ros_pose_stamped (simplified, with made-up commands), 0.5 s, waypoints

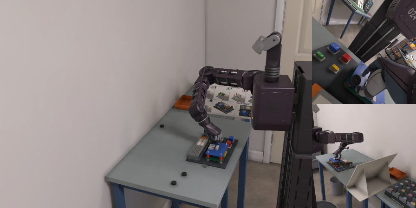R 294 -66 65, 0 0 -100, -96 27 0, 17, tips 13 18 104, 13 59 105, 5 37 62, -8 34 55, -18 33 50. Base. Camera 288 1503 992, 17 -90 -41, -98 -17 -5
pose: {position: {x: 0.2939, y: -0.0665, z: 0.0649}, orientation: {x: -0.605, y: 0.796, z: -0.002, w: 0.000}}
gripper: {position: 0.0166}
thumb: {thumb_x: 0.0126, thumb_y: 0.0184, thumb_z: 0.1041}
index: {index_x: 0.0127, index_y: 0.0585, index_z: 0.1052}
middle: {middle_x: 0.0053, middle_y: 0.0366, middle_z: 0.0623}
ring: {ring_x: -0.0084, ring_y: 0.0336, ring_z: 0.0553}
little: {little_x: -0.0182, little_y: 0.0329, little_z: 0.0498}
base: {forward: 0.0000, left: 0.0000, turn_left: 0.000}

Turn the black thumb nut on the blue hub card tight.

pose: {position: {x: 0.2856, y: -0.0969, z: 0.0647}, orientation: {x: -0.605, y: 0.796, z: -0.001, w: 0.000}}
gripper: {position: 0.0154}
thumb: {thumb_x: 0.0150, thumb_y: 0.0207, thumb_z: 0.1040}
index: {index_x: 0.0127, index_y: 0.0600, index_z: 0.1050}
middle: {middle_x: 0.0053, middle_y: 0.0361, middle_z: 0.0625}
ring: {ring_x: -0.0084, ring_y: 0.0336, ring_z: 0.0546}
little: {little_x: -0.0181, little_y: 0.0329, little_z: 0.0498}
base: {forward: 0.0000, left: -0.0001, turn_left: 0.000}
